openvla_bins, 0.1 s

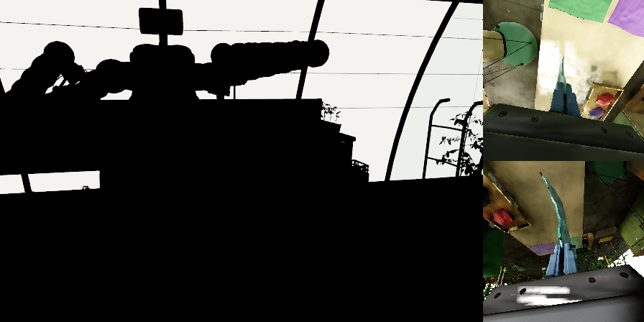R -463 -174 1139, 56 77 31, -22 -22 95, 5. L -82 -164 1228, -9 97 21, 22 23 -95, 3. Base. Camera 1282, 1 -97 -23

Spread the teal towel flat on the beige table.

132 130 122 128 128 130 16 135 129 122 128 128 128 0 128 128 128
